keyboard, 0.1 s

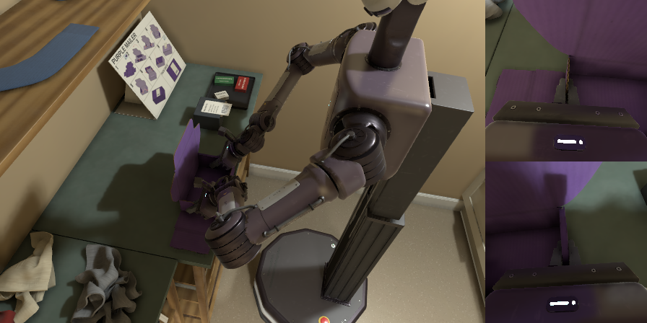R -72 994 865, -65 75 14, 22 1 98, 9. L -137 999 665, -68 73 13, 19 0 98, 2. Base. Camera 1823, 3 75 66, 100 -4 0

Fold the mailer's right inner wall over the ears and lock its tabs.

R> x4 L> x2
